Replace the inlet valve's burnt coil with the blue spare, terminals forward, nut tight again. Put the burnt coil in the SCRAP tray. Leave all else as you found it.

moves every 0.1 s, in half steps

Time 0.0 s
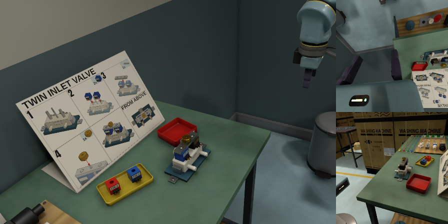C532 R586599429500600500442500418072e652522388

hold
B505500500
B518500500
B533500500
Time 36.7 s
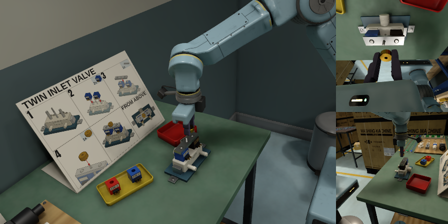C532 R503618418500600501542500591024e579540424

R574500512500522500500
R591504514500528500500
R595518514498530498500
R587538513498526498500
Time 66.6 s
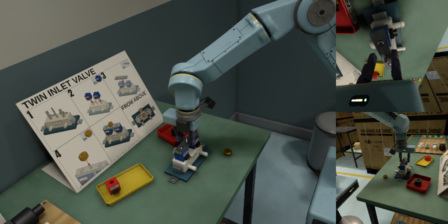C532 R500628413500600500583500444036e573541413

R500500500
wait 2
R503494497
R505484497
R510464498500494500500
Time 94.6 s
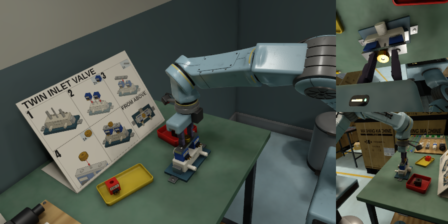C532 R500626418500600500554500584034e562556369

R487500507500402500500
R482500502500388500500
R481500498500382500500
R483500498500380500500
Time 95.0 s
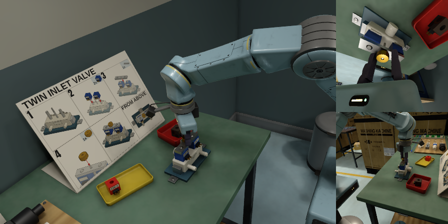C532 R496626419500600500473500596034e564551379

R486500491500382500500
R487500489500380498500
R489498486500380498500
R491500486498380500500
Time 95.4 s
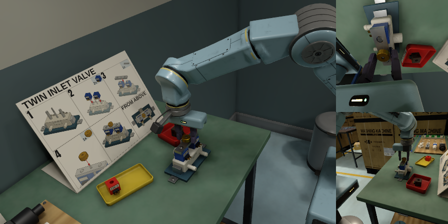C532 R494626417501600500412500548034e565548388

R496500482498384500500
R500500482500382500500
R504500481500382500500
R507500484500382500500
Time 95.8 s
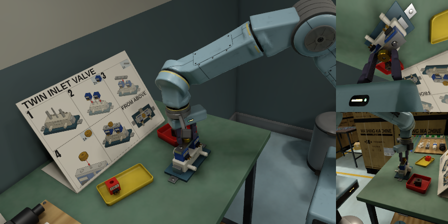C532 R494626413500600500412500453034e567545395

R510500488500380500500e513488522
R514500489500380500500
R516500490500384500500
R516498497500386500500
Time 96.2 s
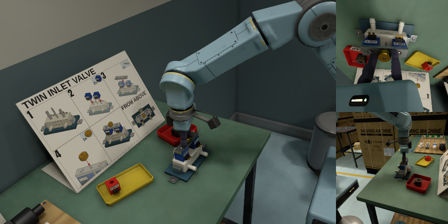C532 R496626411500600500471500404034e570543400

R516500500500386500500
R517500502498386500500
R516500507498386500500
R512498510500392502500
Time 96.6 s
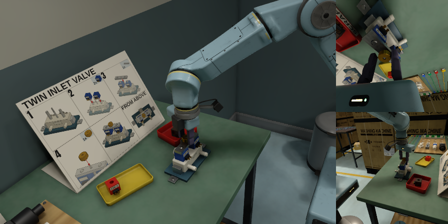C532 R500626412500600500562499421034e573541408

R510500510500394502500
R509500512500392500500
R505500515500392500500
R503500514498394500500e504502526
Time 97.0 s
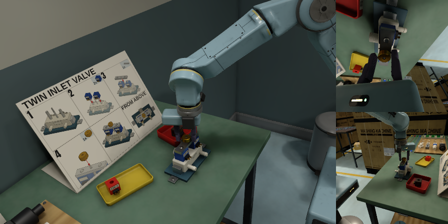C532 R501626414500600500600500490034e575540415

R501500514498394500500
R495502515500396502500
R493500516500396502500
R490500512500400500500
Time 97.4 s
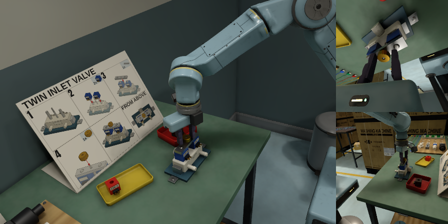C532 R501626417500600500578500563034e575542421

R490500508500404500500
R491500504498424500500
R493500497498456500482
R495500495500482500500
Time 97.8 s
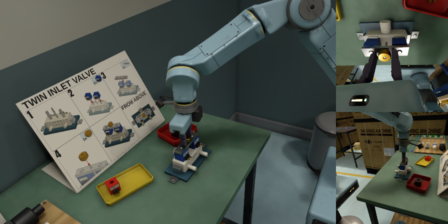C532 R499626418500600500540500592030e573544426

hold
R500500500500500500500
hold
hold
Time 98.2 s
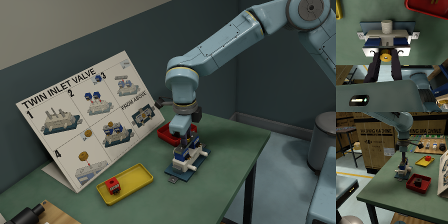C532 R499626418500600500539500592024e573544425

hold
hold
R502500500500524500500
R506500499500552500500
R507500496500578500500
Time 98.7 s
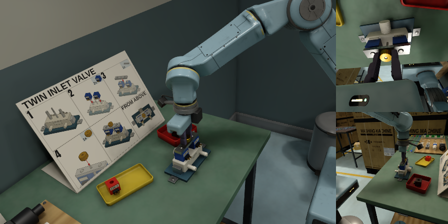C532 R499626417500600500556500583024e573543424

R507500494500598500500
R507500492500608498500
R504500491500610498500
R502500489502610498500
